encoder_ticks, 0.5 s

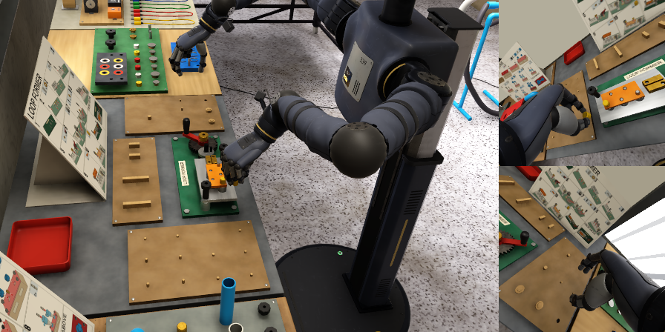R joints 117 80 -122 118 70 -51 36, 500 -346 142, 0 0 -100, 99 16 0, 52, tips 15 13 125, 23 80 125, 7 81 126, -10 40 66, -22 39 60. L joints 101 45 -113 134 49 -82 107, 451 156 106, 0 0 -100, -98 -20 0, 2, tips 15 -35 125, 16 -59 126, 6 -44 65, -10 -41 58, -21 -41 52. Torso joints 708. Base. Camera 685 1109 890, -21 -77 -60, -97 21 8
3379,2956,661,3394,2849,1462,2460,52,15,13,125,23,80,125,7,81,126,-10,40,66,-22,39,60,3201,2562,762,3568,2602,1112,3261,2,15,-35,125,16,-59,126,6,-44,65,-10,-41,58,-21,-41,52,708,0,0,2048

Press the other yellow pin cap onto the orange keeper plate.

3375,2955,659,3395,2843,1467,2464,52,15,13,125,23,80,125,7,81,126,-10,40,66,-21,39,60,3168,2376,804,3456,2622,1140,3238,0,16,-45,122,18,-49,123,6,-45,64,-10,-41,58,-21,-41,52,712,0,0,2048
